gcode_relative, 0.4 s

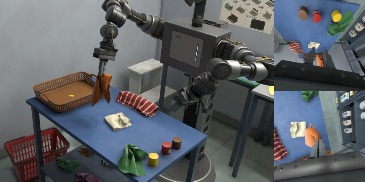R 657 -135 298, 33 13 -93, 94 -2 33, 3. L 580 263 241, 15 -58 -80, 97 -6 23, 28. Base. Camera 1591 918 947, -67 -58 -47, -68 73 7

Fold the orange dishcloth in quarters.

T1 G91 G1 X-34.2 Y36.8 Z13.3 A1.7 B5.0 C0.8 S5.6
T2 G91 G1 X-19.7 Y-2.8 Z-1.0 A-8.5 B2.6 C1.2 S28.0
